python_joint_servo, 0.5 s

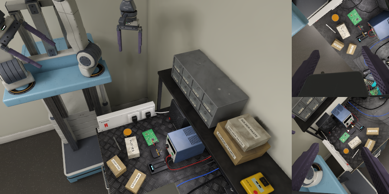R joints -16 -17 101 37 73 155, 542 36 749, 18 66 -73, 64 -65 -42, 80. L joints 59 -16 113 8 83 90, 432 368 625, 12 -7 -99, 50 87 0, 80. Torso joints 920. Camera 1185 166 1122, -64 24 -73, 35 94 0
right.servo_j([-0.275, -0.291, 1.771, 0.654, 1.282, 2.714])
right.gripper.move(0.080)
left.servo_j([1.024, -0.284, 1.975, 0.145, 1.451, 1.578])
left.gripper.move(0.080)
torso.move(0.920)

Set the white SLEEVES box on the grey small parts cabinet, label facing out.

left.servo_j([0.847, -0.273, 2.177, 0.086, 1.180, 1.339])
